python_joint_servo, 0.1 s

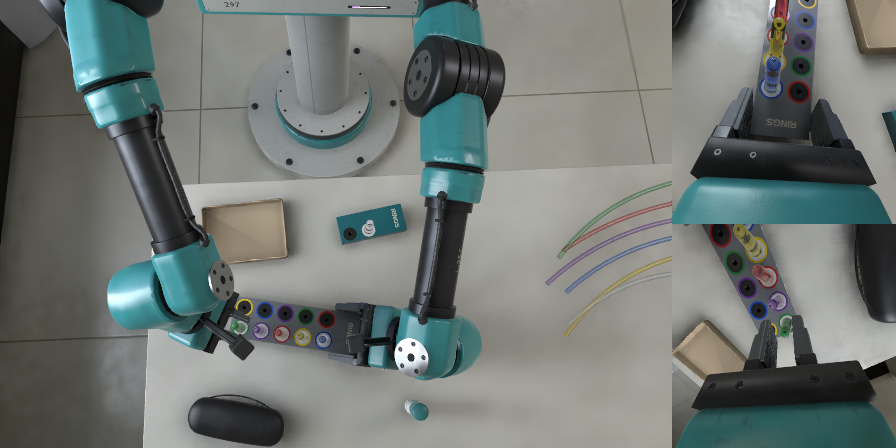R joints -10 62 60 2 49 -63, 814 -91 80, 15 39 -91, 94 -35 0, 22. L joints 0 78 31 35 79 76, 818 86 26, -9 -81 -58, -99 12 0, 70. Camera 853 82 913, -24 -2 -97, -3 100 -1
right.servo_j([-0.167, 1.076, 1.049, 0.037, 0.863, -1.095])
right.gripper.move(0.022)
left.servo_j([-0.007, 1.353, 0.549, 0.607, 1.386, 1.320])
left.gripper.move(0.070)

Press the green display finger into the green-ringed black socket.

right.servo_j([-0.157, 1.095, 1.052, 0.038, 0.839, -1.106])
left.servo_j([-0.005, 1.367, 0.547, 0.603, 1.375, 1.310])
left.gripper.move(0.055)
